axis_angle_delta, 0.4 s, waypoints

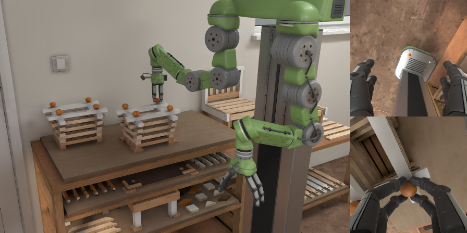R 176 -619 229, 0 0 -100, -39 -92 0, 4, tips 19 -10 146, 18 10 146, -18 10 145, -18 -9 146. L 264 190 89, 0 0 -100, 35 -94 0, 126, tips 18 74 147, 18 -74 147, -18 -74 147, -18 74 147. Base. Camera 1039 1027 770, -48 -81 -33, -86 51 1

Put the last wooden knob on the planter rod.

right position: 0.1 0.0 0.0; rotation: -0.02 -0.01 -1.00 21.9; gripper: 0.0; thumb: -0.1 1.0 -0.5; index: 0.2 -1.5 -0.7; middle: 0.2 -1.4 -0.7; ring: 0.2 1.6 -0.7
left position: 0.0 0.0 0.0
base: 0.0 0.0 0.0
